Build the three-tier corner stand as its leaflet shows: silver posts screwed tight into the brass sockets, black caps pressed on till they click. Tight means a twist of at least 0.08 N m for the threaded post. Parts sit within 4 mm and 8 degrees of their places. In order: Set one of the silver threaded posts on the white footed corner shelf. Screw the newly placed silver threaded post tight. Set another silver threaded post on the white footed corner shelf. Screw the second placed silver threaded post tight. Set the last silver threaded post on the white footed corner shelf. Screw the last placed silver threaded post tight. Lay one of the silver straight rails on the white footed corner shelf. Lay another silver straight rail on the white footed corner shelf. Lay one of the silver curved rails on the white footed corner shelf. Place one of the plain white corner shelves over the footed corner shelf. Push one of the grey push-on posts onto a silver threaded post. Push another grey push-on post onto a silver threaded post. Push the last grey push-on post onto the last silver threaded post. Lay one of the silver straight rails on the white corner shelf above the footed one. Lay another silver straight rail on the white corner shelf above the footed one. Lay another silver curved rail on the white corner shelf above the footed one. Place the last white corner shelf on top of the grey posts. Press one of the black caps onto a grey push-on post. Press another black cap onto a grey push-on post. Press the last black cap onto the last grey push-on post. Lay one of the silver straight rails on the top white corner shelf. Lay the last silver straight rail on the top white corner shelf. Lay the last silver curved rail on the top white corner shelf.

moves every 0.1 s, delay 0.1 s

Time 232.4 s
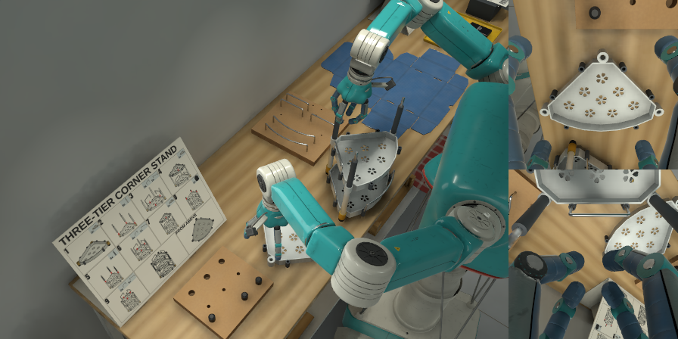C551 R557731488490600498441493420025t500481623i519500623m500519623r481500623e606690546 L511765421500600500401500488120t500567623i567500624m500434623r434500623e547703359

R488507556500487498500
R488519556499486501500
R489523555499486502500
R490524554499486502500
R490525554499486503500e511519528
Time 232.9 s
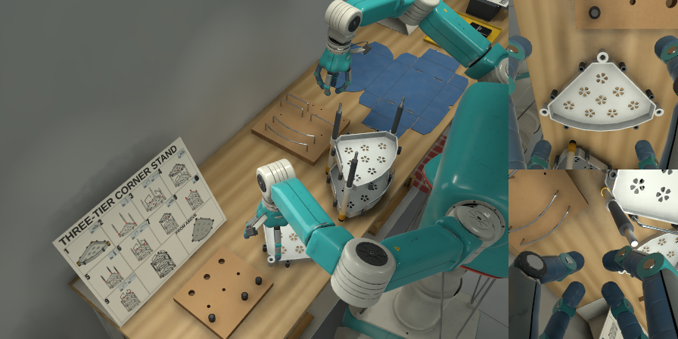C551 R551733514497600496459495409025t500481623i519500623m500519623r481500623e609698561 L511765421500600500401500488120t500567623i567500624m500434623r434500623e547703359

R489525554499486503500e511518524
R489524555499486503500
R489524555499486503500
R489524555500486503500
R490526553500486503500
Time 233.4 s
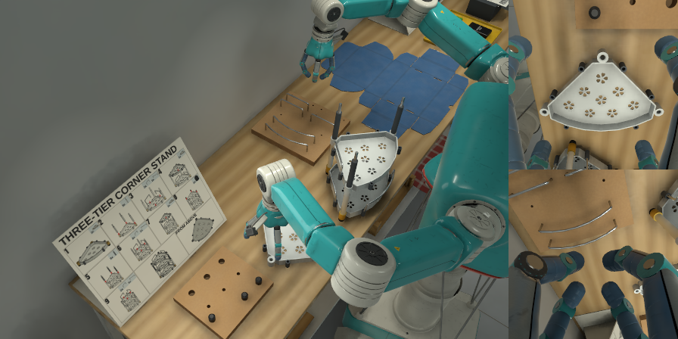C551 R543748547494599491487490401025t500481623i519500623m500519623r481500623e614709574 L511765421500600500401500488120t500567623i567500624m500434623r434500623e547703359

R490530551499486504500
R491536546497488505500
R493543538496490506500e501525507
R496548528495492506500
R498549518495495506500
